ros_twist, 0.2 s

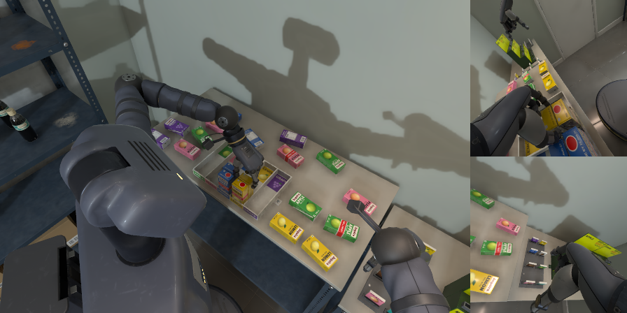R 543 -142 206, 0 0 -100, 99 11 0, 72, tips 15 -12 123, 16 105 124, 6 44 74, -10 40 66, -21 39 60. L 359 251 103, -8 -4 -100, -46 89 0, 34, tips 16 -13 124, 15 -79 126, 6 -44 65, -10 -41 58, -21 -41 52. Camera 120 -241 877, 24 59 -77, 92 -39 -1

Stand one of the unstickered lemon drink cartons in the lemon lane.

right_twist: {linear: {x: 0.000, y: 0.000, z: 0.000}, angular: {x: 0.00, y: 0.00, z: 0.00}}
right_gripper: {position: 0.072}
right_thumb: {thumb_x: 0.000, thumb_y: 0.000, thumb_z: 0.000}
right_index: {index_x: 0.000, index_y: 0.000, index_z: 0.000}
right_middle: {middle_x: 0.000, middle_y: 0.000, middle_z: 0.000}
right_ring: {ring_x: 0.000, ring_y: 0.000, ring_z: 0.000}
right_little: {little_x: 0.000, little_y: 0.000, little_z: 0.000}
left_twist: {linear: {x: 0.010, y: 0.030, z: 0.109}, angular: {x: 0.00, y: 0.00, z: 0.00}}
left_gripper: {position: 0.035}
left_thumb: {thumb_x: 0.000, thumb_y: 0.000, thumb_z: 0.000}
left_index: {index_x: 0.000, index_y: 0.000, index_z: 0.000}
left_middle: {middle_x: 0.000, middle_y: 0.000, middle_z: 0.000}
left_ring: {ring_x: 0.000, ring_y: 0.000, ring_z: 0.000}
left_little: {little_x: 0.000, little_y: 0.000, little_z: 0.000}
